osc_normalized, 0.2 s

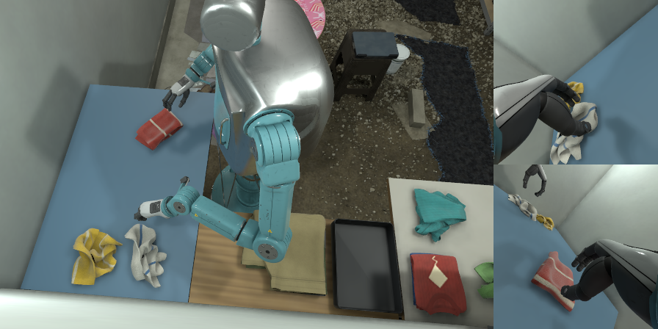R 282 -269 88, 44 23 -87, 77 40 50, 45, tips 15 17 124, 21 77 125, 4 77 125. L 416 197 143, 17 -2 -99, -98 14 -17, 48, tips 15 -15 125, 21 -78 126, 4 -78 126. Base. Camera 190 540 1213, -11 -39 -92, -97 24 2

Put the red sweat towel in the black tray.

[0.013, -0.001, -0.011, -0.010, 0.020, -0.001, 0.03, 0.002, -0.010, -0.001, 0.000, 0.007, 0.000, 0.000, 0.000, 0.000, 0.000, 0.000, 0.000, 0.000, 0.000, 0.000, 0.01, 0.000, 0.000, 0.000, 0.000, 0.000, 0.000, 0.000, 0.000, 0.000, 0.000, 0.000, 0.000]
